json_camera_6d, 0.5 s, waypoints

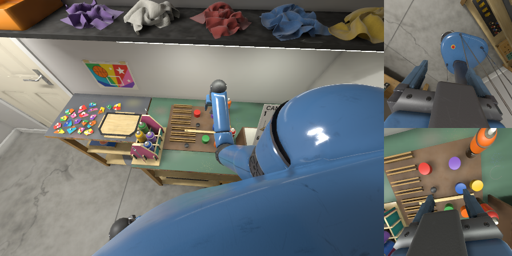R 129 -124 880, 1 32 95, 100 6 -3, 70. L -261 494 701, 0 53 85, 86 -43 27, 94. Base. Head -28 58. Camera 1741, 0 -53 -85
{"right": {"position": [0.129, -0.124, 0.880], "rotation": [0.072, -0.946, 0.316, 0.997, 0.065, -0.034], "gripper": 0.070}, "left": {"position": [-0.261, 0.494, 0.701], "rotation": [-0.511, -0.728, 0.457, 0.860, -0.433, 0.271], "gripper": 0.094}, "base": [0.000, 0.000, 0.000], "head": [-0.487, 1.012]}

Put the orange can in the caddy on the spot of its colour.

{"right": {"position": [0.263, -0.219, 0.957], "rotation": [0.074, -0.924, 0.376, 0.997, 0.064, -0.040], "gripper": 0.070}, "left": {"position": [-0.260, 0.494, 0.701], "rotation": [-0.511, -0.728, 0.457, 0.860, -0.433, 0.272], "gripper": 0.094}, "base": [0.000, 0.000, 0.000], "head": [-0.489, 1.011]}
